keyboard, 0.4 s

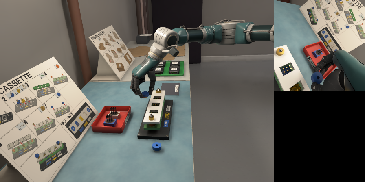R -2 364 771, 0 100 1, -95 0 -31, 22, tips 15 27 124, 24 64 125, 7 64 125, -10 43 56, -22 41 51. Base. Camera 1325, -4 42 91, 100 9 0

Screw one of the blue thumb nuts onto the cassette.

> d43 w67 q5 x15 thumb 0 -1 0
